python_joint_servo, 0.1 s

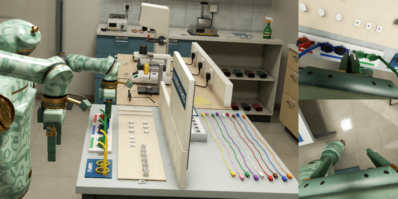R joints 34 139 -12 130 164 -91 45, 286 -379 227, 0 0 -100, 0 -100 0, 110. L joints 101 71 -83 118 135 -119 88, 423 337 93, 0 -1 -100, 1 -100 1, 7. Torso joints 288. Base. Camera 439 -1661 751, 7 96 -28, 100 -6 6
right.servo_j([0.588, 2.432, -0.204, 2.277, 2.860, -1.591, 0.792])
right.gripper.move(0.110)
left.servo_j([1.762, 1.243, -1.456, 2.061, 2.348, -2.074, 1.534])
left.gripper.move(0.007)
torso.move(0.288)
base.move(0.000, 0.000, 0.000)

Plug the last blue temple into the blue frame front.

left.servo_j([1.754, 1.250, -1.456, 2.074, 2.340, -2.065, 1.531])
left.gripper.move(0.000)
